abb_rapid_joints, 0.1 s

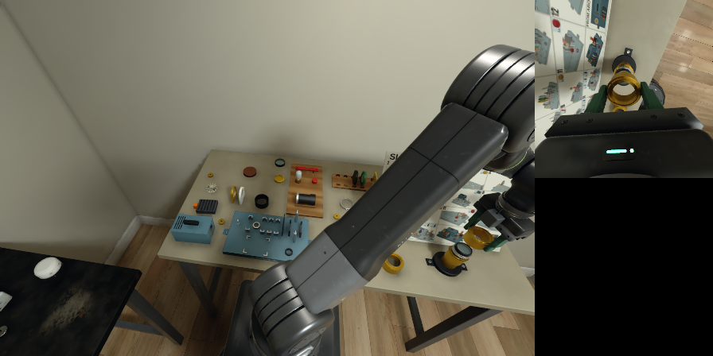R joints 53 48 71 1 61 -164, 361 -500 171, 1 0 -100, -93 -36 -1, 59. Torso joints 526. Base. Camera -88 11 751, 70 12 -70, 17 -99 0
MoveAbsJ [52.7,47.6,71.0,0.7,60.8,-163.8], vmax, fine, tool0;
g_MoveTo 58.7;
Set_torso [526.3];
Set_base [0.0,0.0,0.0];

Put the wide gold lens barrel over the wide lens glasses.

MoveAbsJ [52.6,49.0,71.7,0.7,58.7,-165.2], vmax, fine, tool0;
g_MoveTo 48.7;
Set_base [0.1,-0.1,0.0];
